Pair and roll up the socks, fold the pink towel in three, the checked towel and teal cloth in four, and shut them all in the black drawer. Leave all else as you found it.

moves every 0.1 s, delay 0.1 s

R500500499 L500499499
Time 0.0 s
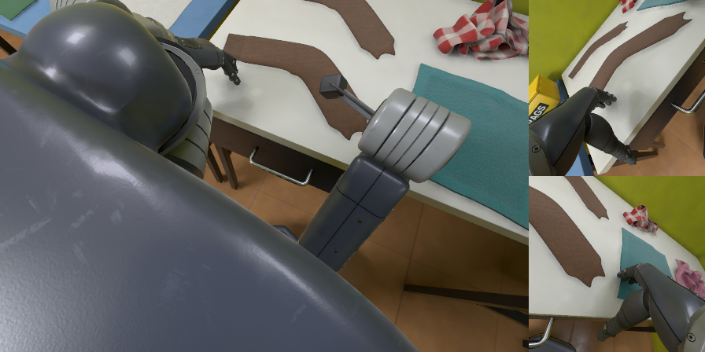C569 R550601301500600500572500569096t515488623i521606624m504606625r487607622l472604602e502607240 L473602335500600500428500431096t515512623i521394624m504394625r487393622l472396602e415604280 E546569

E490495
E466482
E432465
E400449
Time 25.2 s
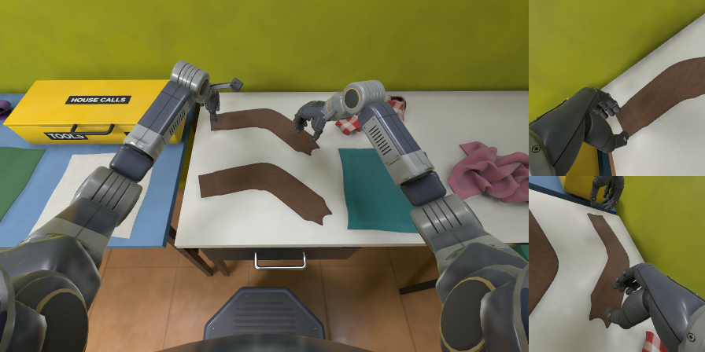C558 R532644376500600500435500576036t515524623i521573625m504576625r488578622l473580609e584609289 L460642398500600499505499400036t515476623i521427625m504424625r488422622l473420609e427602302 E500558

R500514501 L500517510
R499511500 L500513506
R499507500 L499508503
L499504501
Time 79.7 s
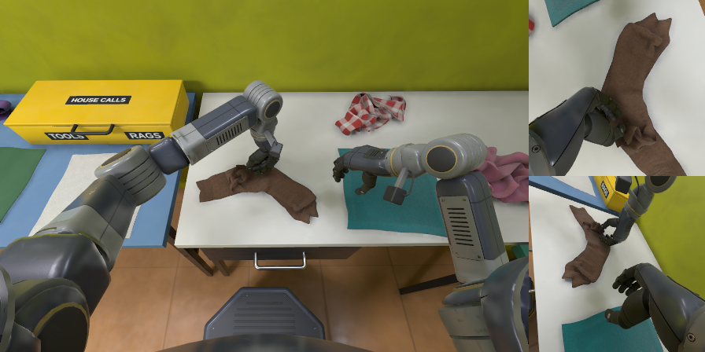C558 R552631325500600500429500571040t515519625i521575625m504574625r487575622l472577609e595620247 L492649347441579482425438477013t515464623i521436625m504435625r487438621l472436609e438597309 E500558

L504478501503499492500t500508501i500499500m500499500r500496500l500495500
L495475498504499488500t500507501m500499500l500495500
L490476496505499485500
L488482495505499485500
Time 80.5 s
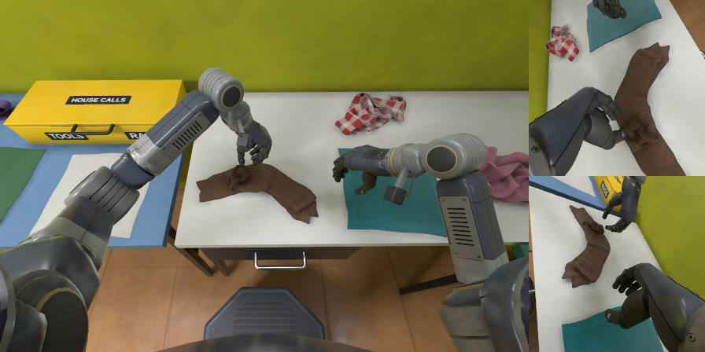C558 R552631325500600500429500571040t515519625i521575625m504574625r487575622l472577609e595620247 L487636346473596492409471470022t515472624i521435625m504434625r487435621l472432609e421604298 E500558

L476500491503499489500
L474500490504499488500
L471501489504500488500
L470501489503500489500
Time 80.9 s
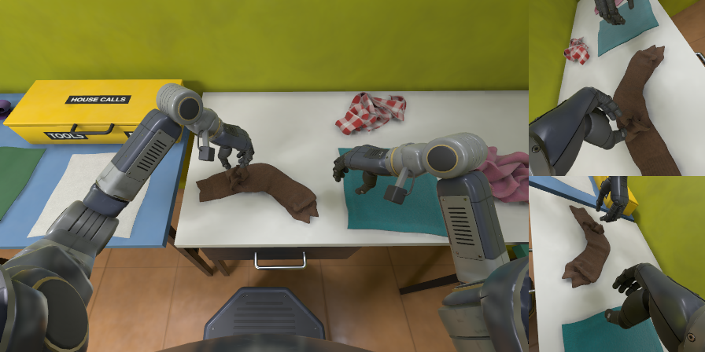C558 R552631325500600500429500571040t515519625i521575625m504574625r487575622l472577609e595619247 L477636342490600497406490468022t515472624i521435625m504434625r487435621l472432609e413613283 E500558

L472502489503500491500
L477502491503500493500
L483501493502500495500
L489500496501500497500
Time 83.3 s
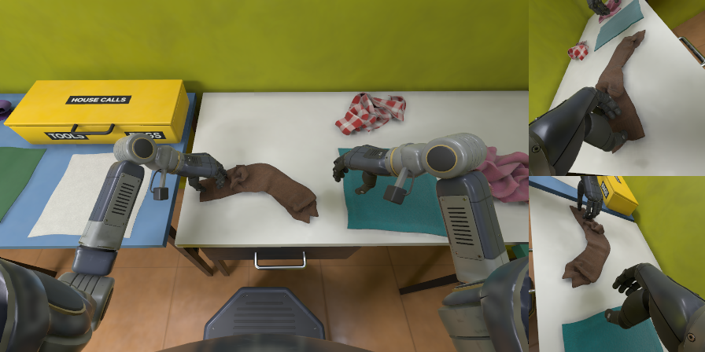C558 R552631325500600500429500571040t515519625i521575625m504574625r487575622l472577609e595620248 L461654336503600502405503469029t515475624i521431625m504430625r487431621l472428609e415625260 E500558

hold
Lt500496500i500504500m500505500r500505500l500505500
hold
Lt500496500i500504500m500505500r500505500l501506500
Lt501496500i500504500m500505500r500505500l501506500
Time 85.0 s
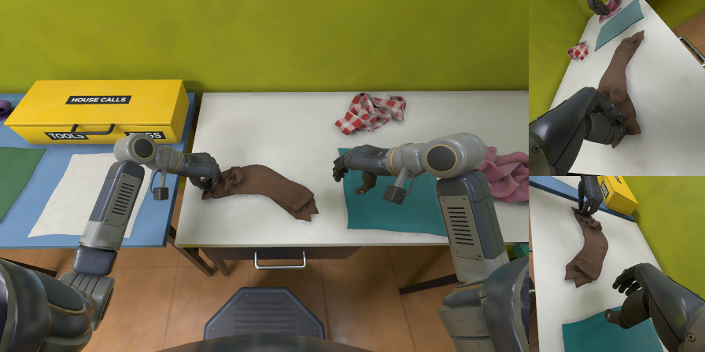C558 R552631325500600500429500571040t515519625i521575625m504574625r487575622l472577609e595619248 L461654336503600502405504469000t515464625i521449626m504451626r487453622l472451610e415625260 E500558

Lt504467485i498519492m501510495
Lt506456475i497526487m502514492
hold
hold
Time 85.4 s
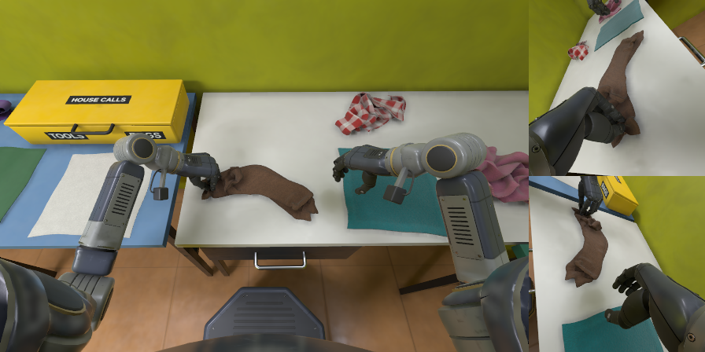C558 R552631325500600500429500571040t515519625i521575625m504574625r487575622l472577609e595619248 L460654336503600502405504469000t515462625i521449626m503452626r487453622l472451610e415625260 E500558

hold
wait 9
L501500500499500501500
L502496500499500503500
L503491500499500504500
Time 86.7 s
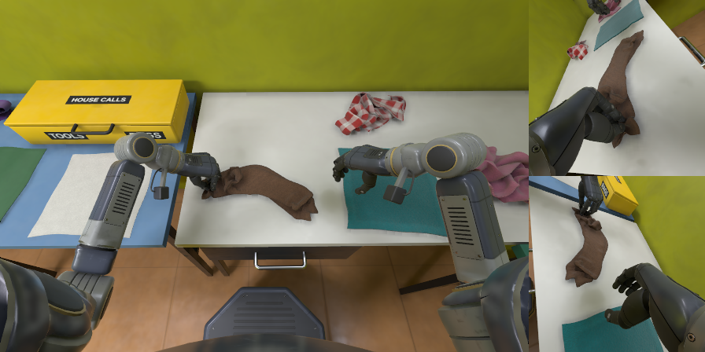C558 R552631325500600500429500571040t515519625i521575625m504574625r487575622l472577609e595619247 L461653336501600501405501469000t515462624i521449626m503452625r487453622l472451610e414624261 E500558

L505486500498500505500
L506485501498500506500
L507487502498500507500
L509488502498500507500
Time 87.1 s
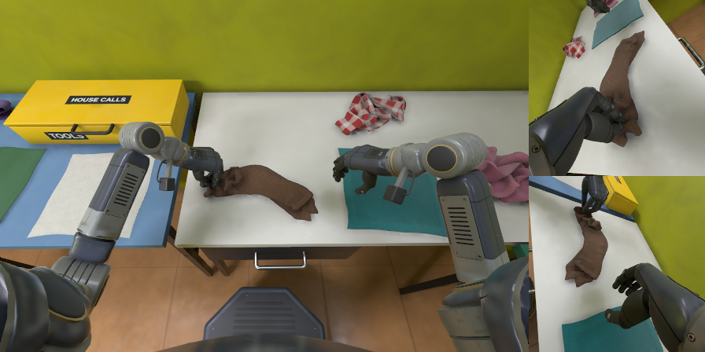C558 R552631325500600500429500571040t515519625i521575625m504574625r487575622l472577609e595619247 L463648337494600498405493469000t515462624i521449626m503452625r487453622l472451610e412622266 E500558

L510488503498500506500
L510488503498500506500
L511488503498500507500
L513489503498500507500
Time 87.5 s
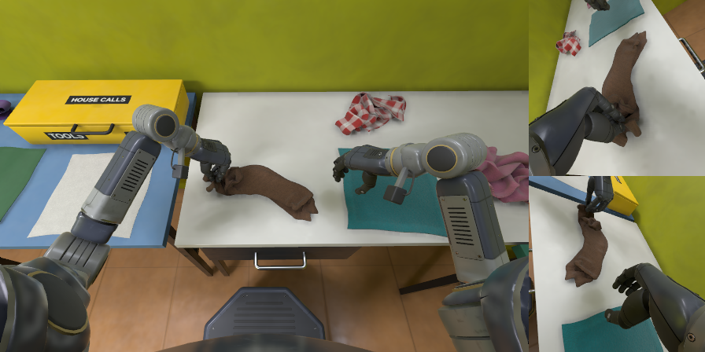C558 R552631325500600500429500571040t515519625i521575625m504574625r487575622l472577609e595619247 L467643338483599495406483469000t515462624i521449626m503452625r487453622l472451610e411617275 E500558

L514491503498500506500
L514493504498500506500
L514495504498500507500
L514498504498500508500
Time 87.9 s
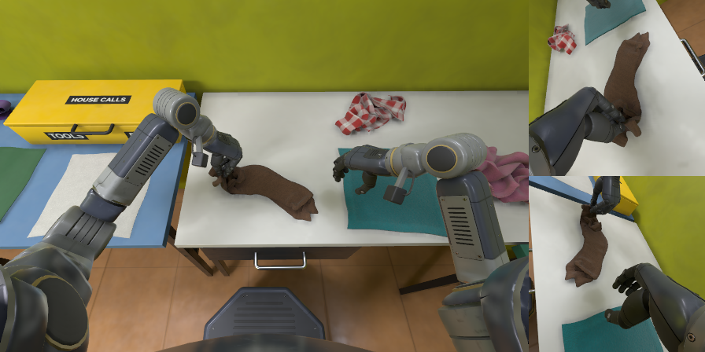C558 R552631325500600500429500571040t515519625i521575625m504574625r487575622l472577609e595619247 L472640340474596492409472470000t515461624i521449626m503452625r487453622l472451610e413612285 E500558

L513500503497500508500e510485524
L514500503497501509500
L515501504498501509500
L515502504498501509500
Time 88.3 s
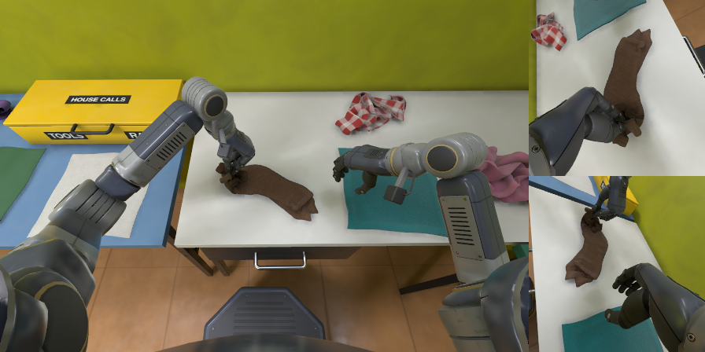C558 R552631325500600500429500571040t515519625i521575625m504574625r487575622l472577609e595619247 L479639342459590488414457473000t515461624i521449626m503452626r487453622l472451610e420604298 E500558

L515502504497501509500
L513503504497501509500
L511503503498501507500
L508502502499501505500
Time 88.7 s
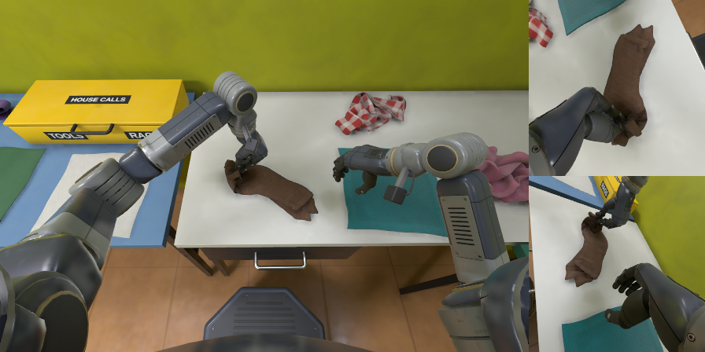C558 R552631325500600500429500571040t515519625i521575625m504574625r487575622l472577609e595619247 L484640344448584485420445476000t515461624i521449626m503452625r487453622l472451610e428599305 E500558

L505501501499501503500
L502501500
L500500499500500500500
hold
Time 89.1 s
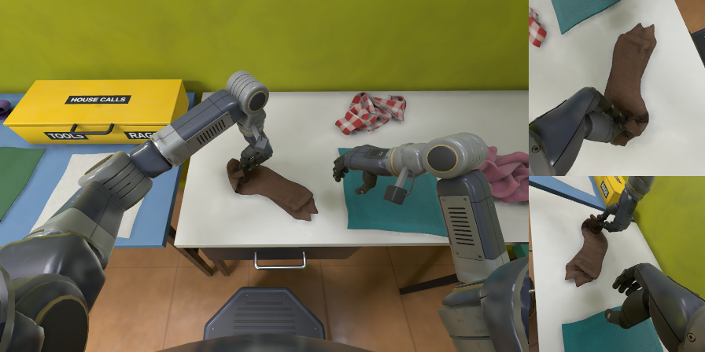C558 R552631325500600500429500571040t515519625i521575625m504574625r487575622l472577609e595619247 L486641344445582484421443477000t514461624i521449626m503452626r487453622l472451610e431598307 E500558

hold
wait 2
L502501499500501501500
L505502499500502503500
L508503499499504504500
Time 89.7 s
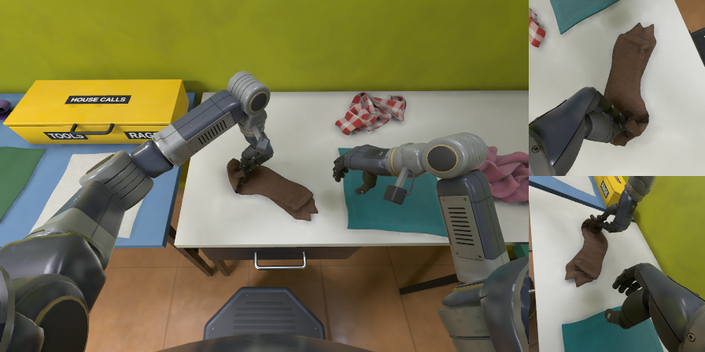C558 R552631325500600500429500571040t515519625i521575625m504574625r487575622l472577609e595619247 L487641344443581485422441478000t514461624i521449626m503452626r487453622l472451610e432598307 E500558

L510505498499506504500
L511506498499507505500
L510507499499506505500
L509507499500506504500
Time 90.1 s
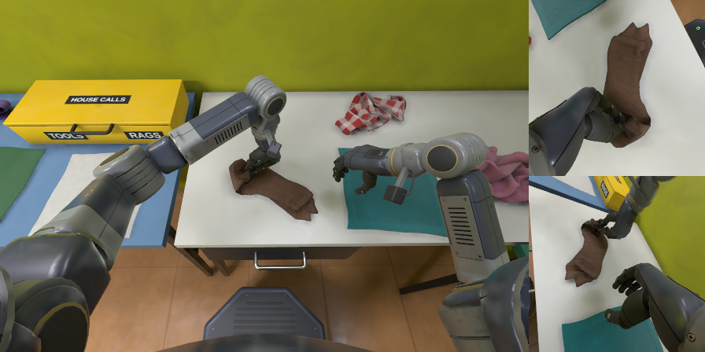C558 R552631325500600500429500571040t515519625i521575625m504574625r487575622l472577609e595619247 L491644344437577488425436486000t514461624i522449626m503452626r487453622l472451610e437596309 E500558

L508508498500506503500
L508509498500506502500
L507509498500505500500
L506508498500505499500
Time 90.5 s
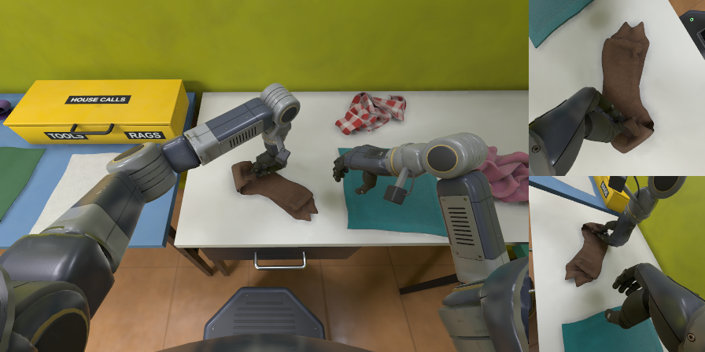C558 R552631325500600500429500571040t515519625i521575625m504574625r487575622l472577609e595619247 L495648344433574494426433493000t514461624i522449626m503452626r487453622l472451610e443596310 E500558

L505507497500504500500
L503506498500503500500
L501504499
hold
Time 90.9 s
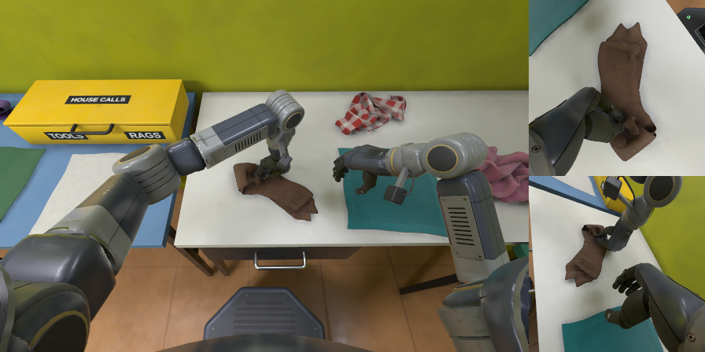C558 R552631325500600500429500571040t515519625i521575625m504574625r487575622l472577609e595619247 L497651344433574497426433497000t514461624i522449626m503452626r487453622l472451610e445596310 E500558

hold
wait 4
L500499499
L501499499t505466481i497521489m502509494r500497500l500497500
L501498499t503485493i499505496m501496498r500492500l499490501
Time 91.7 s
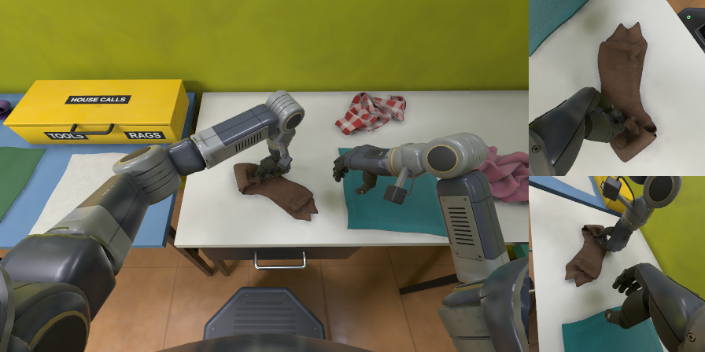C558 R552631325500600500429500571040t515519625i521575625m504574625r487575622l472577609e595619247 L497651344433574497426433497000t514460624i522448626m503452626r487453622l472451610e445596310 E500558

L501498499t501506499i499489500m501487500r500488500l499484500
Lt500513501i499487499m501487500r500484501l500483500
L500499499t500516502i499488499m501486500r500488500l501491499
L500498499t500510501i500494499m500493500l501496499
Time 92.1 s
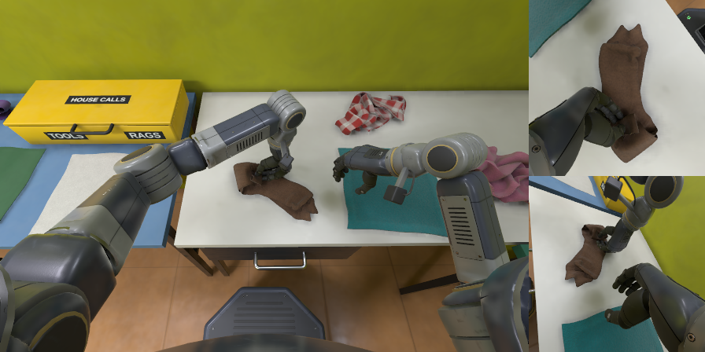C558 R552631325500600500429500571040t515519625i521575625m504574625r487575622l472577609e595619247 L498650344433574497426433497018t515470624i521436625m504437625r487436622l472433610e446596310 E500558

Lt500502500i500499500
hold
hold
hold
L505498499
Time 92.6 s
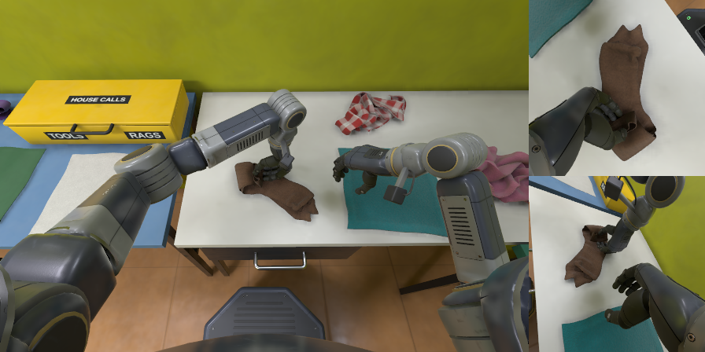C558 R552631325500600500429500571040t515519625i521575625m504574625r487575622l472577609e595619247 L498650344433574497426433497022t515472624i521434625m504435625r487434622l472432609e446596310 E500558

L511496499
L515492499
L515487499500501499500
L508481499501501493500e496493504
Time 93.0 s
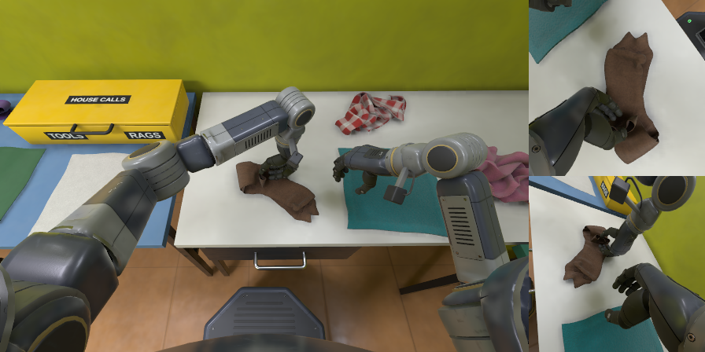C558 R552631325500600500429500571040t515519625i521575625m504574625r487575622l472577609e595619247 L503648344433574497426433497023t515472624i521435625m504434625r487434622l472432609e450595311 E500558

L499478499501500488500m500501500
L492475499501500484500
L490476499500500483500
L489483499500500483500
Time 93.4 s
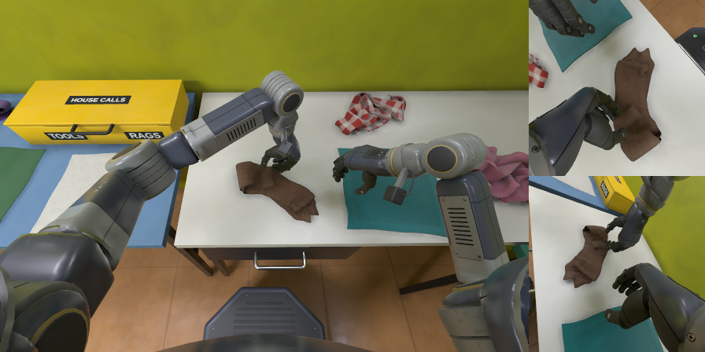C558 R552631325500600500429500571040t515519625i521575625m504574625r487575622l472577609e595620247 L503638344449586499414449497022t515472624i521435625m504435625r487434622l472432609e443594311 E500558

L489491499500500483500
L486496499501500483500
L483498498501500483500
L480499498500500483500
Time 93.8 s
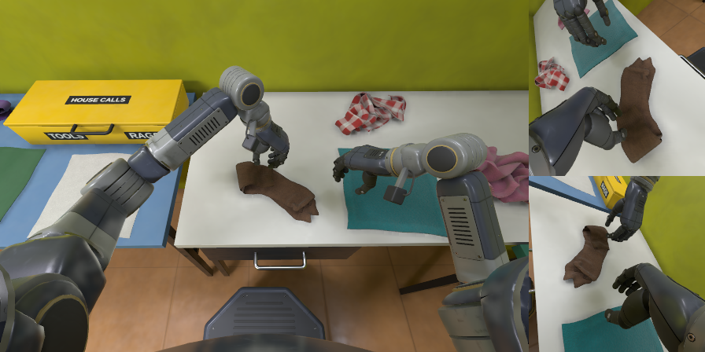C558 R552631325500600500429500571040t515519625i521575625m504574625r487575622l472577609e595620247 L498635344476597500403476496022t515472624i521435625m504435625r487434622l472432609e428604302 E500558

L478499498500500483500
L476499498501500483500
L475499497501500483500e482518471
L475499497501500485500
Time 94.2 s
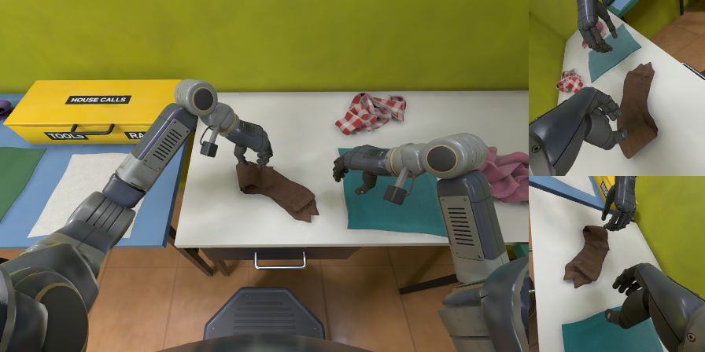C558 R552631325500600500429500571040t515519625i521575625m504574625r487575622l472577609e595619247 L489635343502600501400502496022t515472624i521435625m504435625r487434622l472432609e419613289 E500558

L477500498501500487500
L483500498500500491500
L489500498499500494500
L495500499
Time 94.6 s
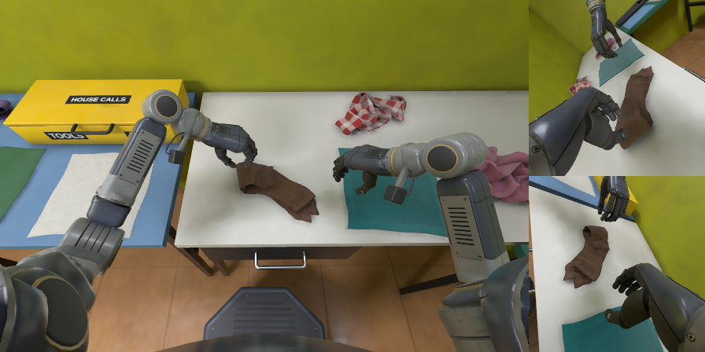C558 R552631325500600500429500571040t515519625i521575625m504574625r487575622l472577609e595619247 L483635343516599501401516496022t515472624i521435625m504435625r487434622l472432609e417617282 E500558

hold
hold
L501502499500499498500t500505500i500495500m500495500r500495500l500495500
L502505498501498496500t500513500i500487500m500486500r500488500l501489500
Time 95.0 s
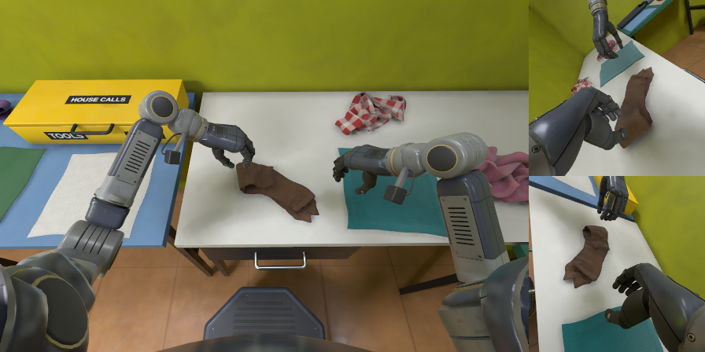C558 R552631325500600500429500571040t515519625i521575625m504574625r487575622l472577609e595619247 L482635343519598501402519496024t515473624i521433625m504434625r487433622l472431609e417618280 E500558

L503509498501498493500t500514500i500486500m500486500r500488500l501490500
L504511498501497491500r500491500l501492500
L504513498501497490500l500495500
L503513498501497491500
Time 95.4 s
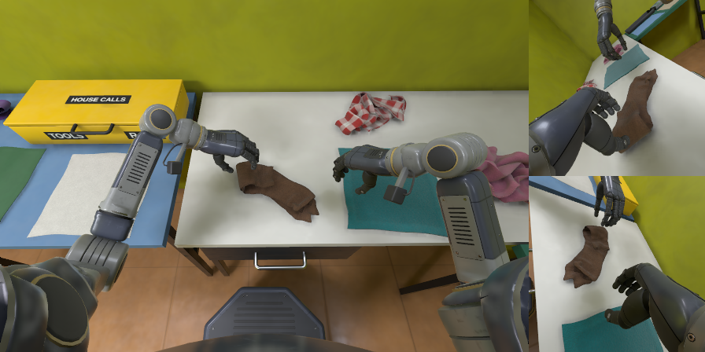C558 R552631325500600500429500571040t515519625i521575625m504574625r487575622l472577609e595619247 L484640342531595503405531492051t515486624i521420625m504420625r487420622l473419609e420622274 E500558

L501513499501498493500
L500514499500499496500
L500514499
L500513499
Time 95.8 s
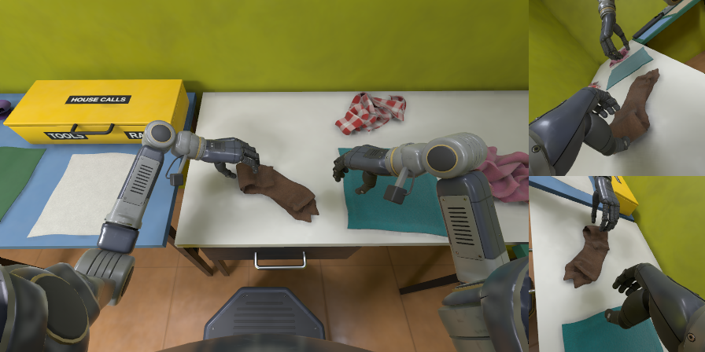C558 R552631325500600500429500571040t515519625i521575625m504574625r487575622l472577609e595619247 L485645342537593504408537490052t515487624i521420625m504420625r487419622l473418609e422625270 E500558

L500512499
L500511499
L500508499
L500504499
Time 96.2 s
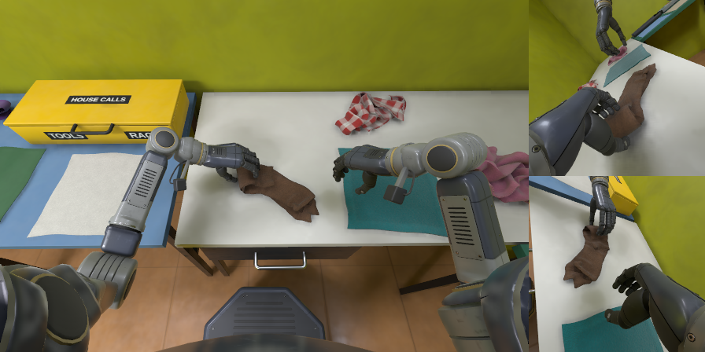C558 R552631325500600500429500571040t515519625i521575625m504574625r487575622l472577609e595619247 L485650342537593504408537490052t515487624i521420625m504420625r487419622l473418609e423626269 E500558

hold
L499501499
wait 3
L500501499t500494500i500505500m500505500r500505500l500505500
L501501499
L501501499i500505500m500505500r500505500l500505500
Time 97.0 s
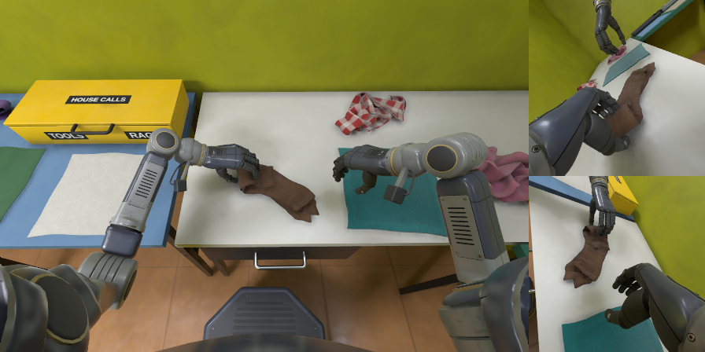C558 R552631325500600500429500571040t515519625i521575625m504574625r487575622l472577609e595619247 L485651342537593504408537490046t515483624i521422625m504423625r487422622l473420609e423626268 E500558

L501501499t500496500i500504500m500505500r500505500l500505500
Li500504500m500505500r500505500l500505500
L500501499t500497500i500504500m500505500r500505500l500505500
L500501499t500497500i500504500m500505500r500505500l500505500
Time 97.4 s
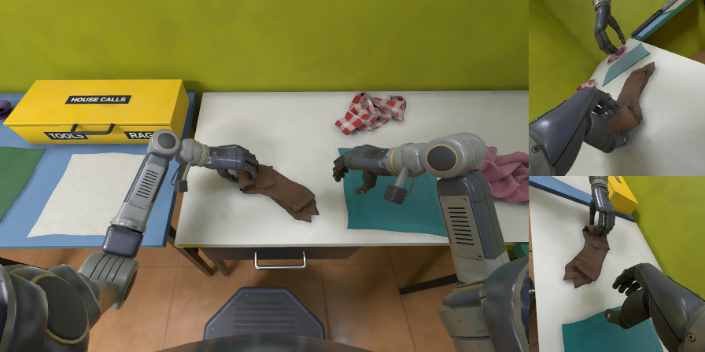C558 R552631325500600500429500571040t515519625i521575625m504574625r487575622l472577609e595619247 L485652342537593504408537490035t515478624i521427625m504429625r487428622l473427609e423626268 E500558

L501501499t500497500i500504500m500505500r500505500l500505500
L501502499t500497500i500504500m500505500r500505500l500505500
Lt500497500i500504500m500505500r500505500l500505500
Lt500497500i500504500m500505500r500505500l500505500
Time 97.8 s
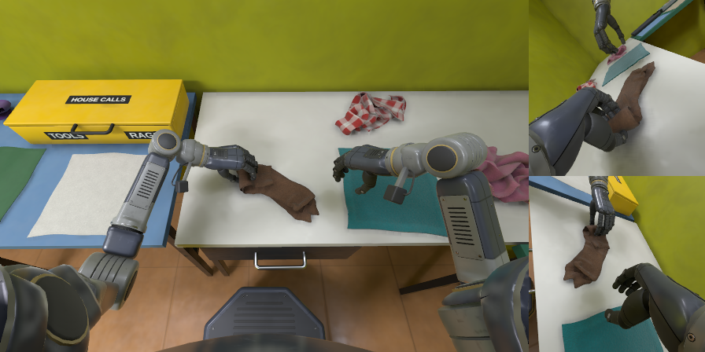C558 R552631325500600500429500571040t515519625i521575625m504574625r487575622l472577609e595619247 L485652342537593504408537490026t515475624i521432625m504434625r487434622l472433609e424626268 E500558

L501502500i500504500m500505500r500506500l500505500
Lt500497500i500504500m500505499r500506500l500505500
L500502499t500497501i500505500m500506500r500506500l500505500
L500503499i500505500m500506500r500506500l500505500
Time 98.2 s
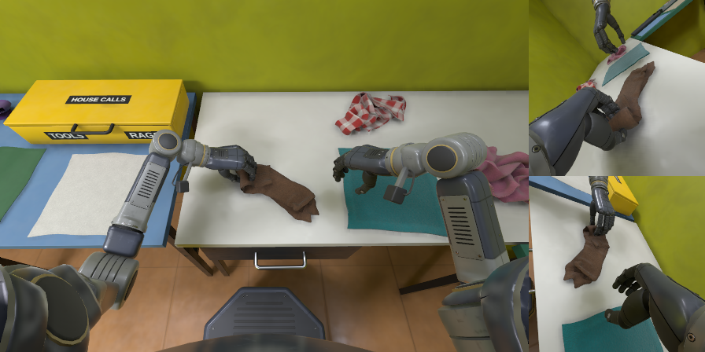C558 R552631325500600500429500571040t515519625i521575625m504574625r487575622l472577609e595619247 L486652343537593504408537490019t515472624i521436625m504439625r487441622l472440609e424626269 E500558

Lt500496501i500505500m500506500r500506500l500505500
L501503499t500495500i500506500m500507499r500506499l500505500
Lt500494500i500506500m500507499r501507499l500505500
Lt500498499i500508499m500503498r501506499l501505500
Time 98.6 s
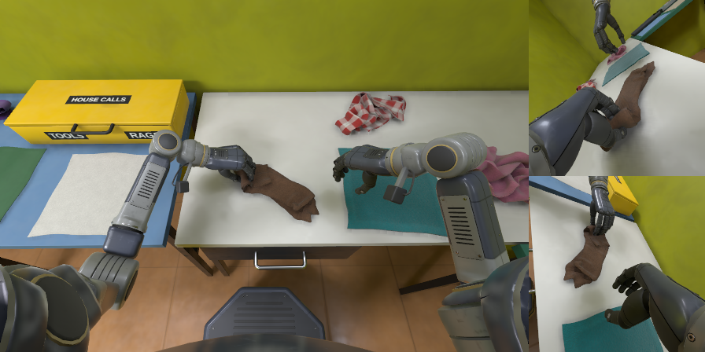C558 R552631325500600500429500571040t515519625i521575625m504574625r487575622l472577609e595619248 L486652343537593504408537490012t515469625i521441626m504444627r487447622l472446609e424626269 E500558

Li500509499m500502498l501504500
Li500509498
Lt500488497i499507497m500505498r500502499
Lt501480495i499510496m501507498
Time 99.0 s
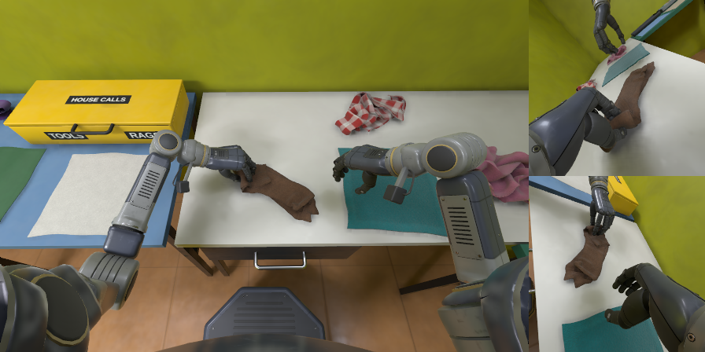C558 R552631325500600500429500571040t515519625i521575625m504574625r487575622l472577609e595619248 L486652342537593504408537490011t515470625i522444627m504444626r487451622l473450609e424626269 E500558

Lt502473491i498513494m501508497
hold
Lm500509496
hold
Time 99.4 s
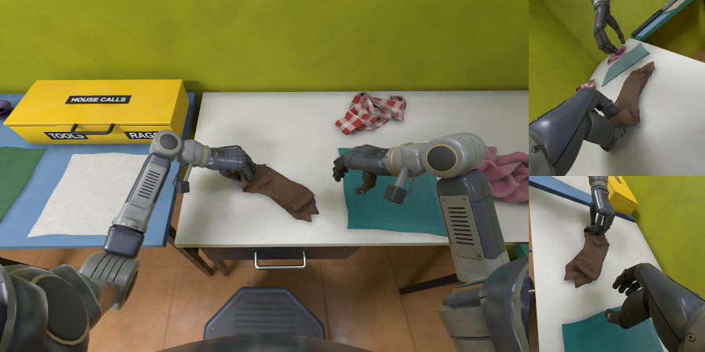C558 R552631325500600500429500571040t515519625i521575625m504574625r487575622l472577609e595619248 L486652342537593504408537490007t515467624i520444626m504445626r487450622l473451609e424626269 E500558

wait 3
R503500500 L500500500500500503500
R507500500 L501498500500500506500
R512500499 L502496500499500509500e493493511
R515499499 L503493500499501512500
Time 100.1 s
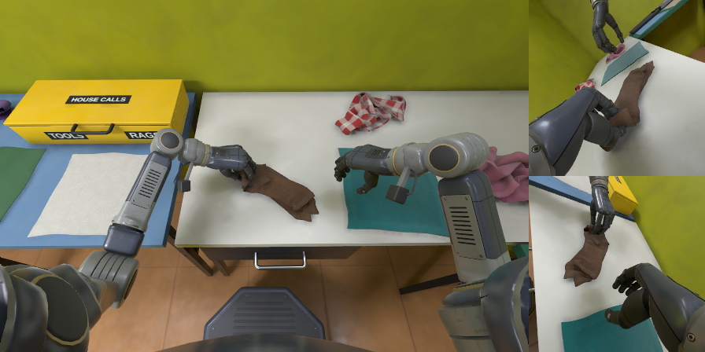C558 R554631325500600500429500571040t515519625i521575625m504574625r487575622l472577609e595619246 L486652342532595504406532491007t515466624i520444626m503445626r487450622l473451609e422625271 E500558

R515499499 L504492500499501514500
R515500499 L505492499499502514500
R515500499 L505492499499502514500i500514495
R514499499 L506493499499503514500
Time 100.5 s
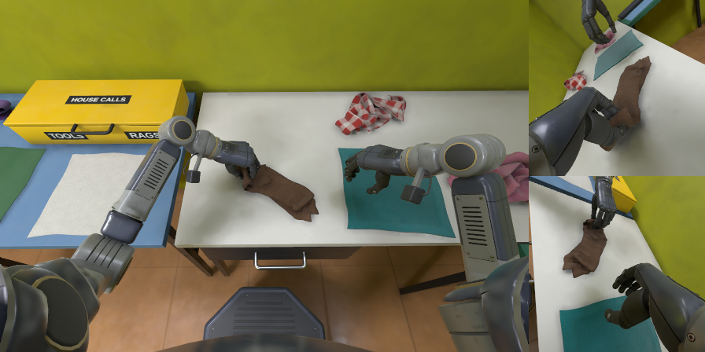C558 R560631325500600500429500571040t515519625i521575625m504574625r487575622l472577609e596619245 L487649342514599502401514492006t515466624i520445626m503445626r487451622l473451609e421621277 E500558

R512499499 L507494498500503515500
R512500499e506495498 L507494499500504515500t502476491r500502500
R512499499 L508495498500504515500
R512499499 L508496499500504515500
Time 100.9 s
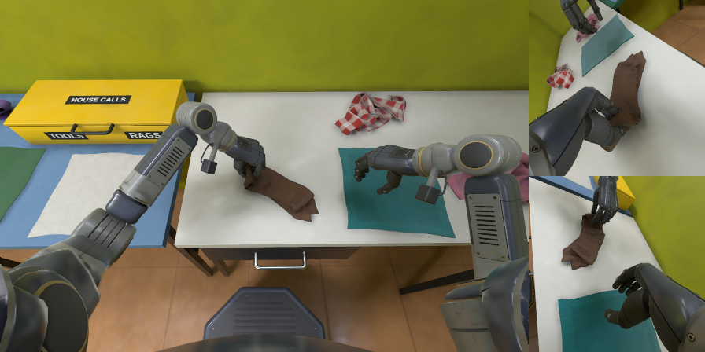C558 R567631325500600500429500571040t515519625i521575625m504574625r487575622l472577609e598617243 L490646342489599501401489498006t515467625i521445626m503446626r487451622l473451609e422613290 E500558

R511500499 L509496498500504515500
R511500499 L509497498500504515500
R510499499 L508498498500504516500
R509499499 L508498498500504516500m501508497
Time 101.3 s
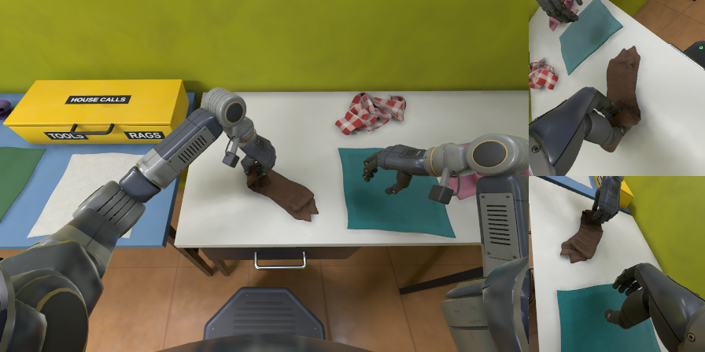C558 R572631325500600500429500571040t515519625i521575625m504574625r487575622l472577609e599616242 L493645342466594502406466504006t515467625i521446626m503446626r487452622l473451609e429606300 E500558

R509499499 L508499498501504515500
R509499499 L508501498502504515500t502475491i499513495
R508500499 L508502498503504515500
R507500499 L508502497502504515500e524484513
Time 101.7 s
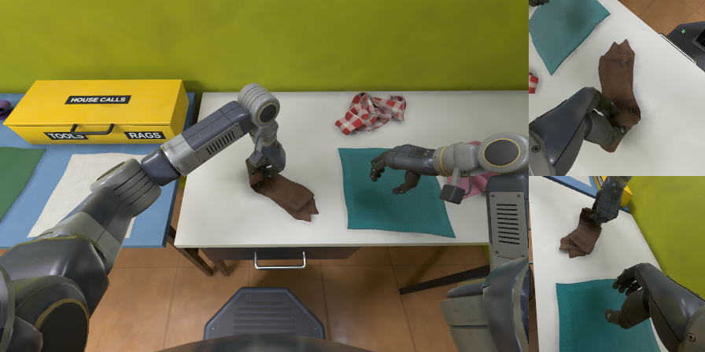C558 R576631325500600500429500571040t515519625i521575625m504574625r487575622l472577609e600615241 L496645341445583507417445508006t516467625i522446626m504447626r487452622l473451609e438600307 E500558

R507499499 L508503497502505515500i498513495
R506499499 L508504498503505515500
R506499500 L508505497503504515500
R506499500 L507506497502504514500i499514495m501508497
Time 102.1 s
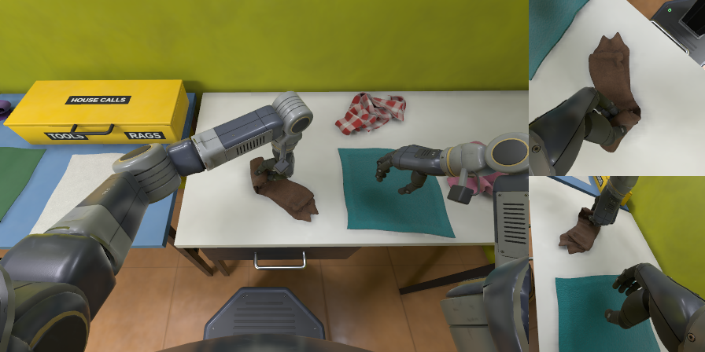C558 R579631325500600500429500571040t515519625i521575625m504574625r487575622l472577609e600615241 L499646341428568514433427511005t516467625i520446626m504447626r487452622l473451609e450594311 E500558

R504499499 L506506498502504513500
R503499499 L505505498502503512500t501474490
R502499499 L504504497502502508500i500514494
R501500499 L502502498502502505500m500508496
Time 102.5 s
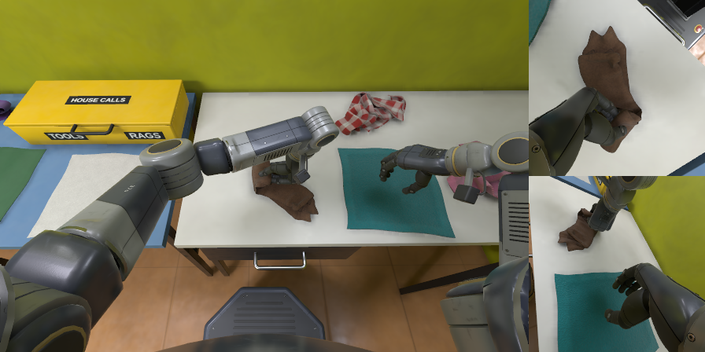C558 R582631325500600500429500571040t515519625i521575625m504574625r487575622l472577609e601614241 L501648341417553519449415512005t516468625i520447626m504448626r487452622l473451609e460592310 E500558

hold
R499499499
hold
hold
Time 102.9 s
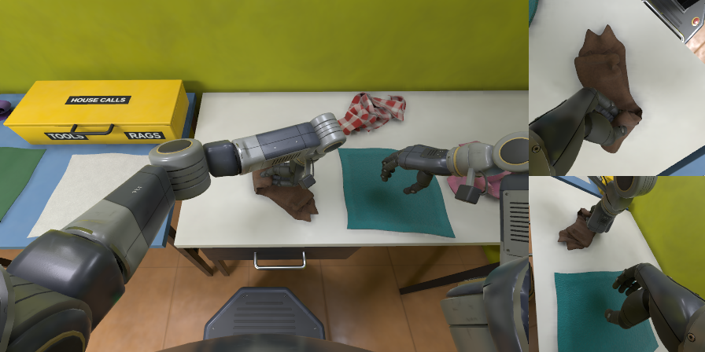C558 R582631325500600500429500571040t515519625i521575625m504574625r487575622l472577609e601614241 L502649340416550521451413511005t517468625i522447626m503448626r487452622l473451609e461592310 E500558

hold
hold
R498499499
hold
R498499499
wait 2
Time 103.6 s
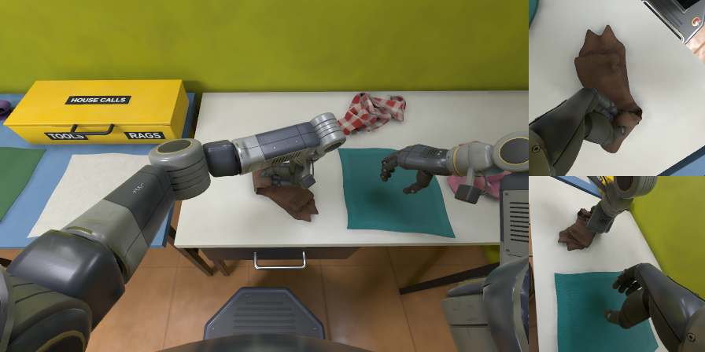C558 R582631325500600500429500571040t515519625i521575625m504574625r487575622l472577609e601614241 L502649340416550521451414511005t517468625i522447626m503448626r487452622l473451609e461592310 E500558

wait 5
L501500498500502500500
L502500496500504500500
L504501495500507500500
L505501494500510500500
L505501494500510500500
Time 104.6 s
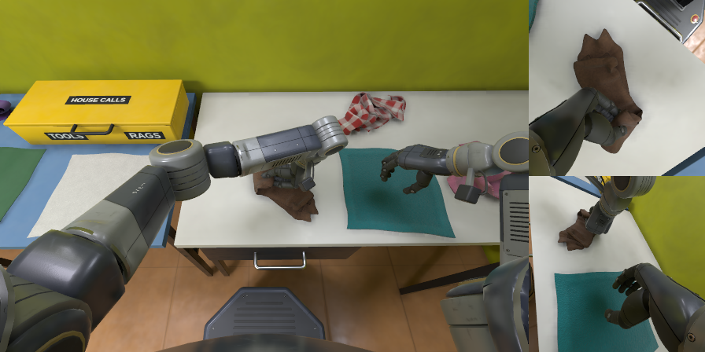C558 R582631325500600500429500571040t515519625i521575625m504574625r487575622l472577609e601614241 L503649339418550528452414516005t517468625i522447626m503448626r487452622l473451609e461593310 E500558

L504501495500509501500
L503500496500506500500
L502500497500504500500
hold
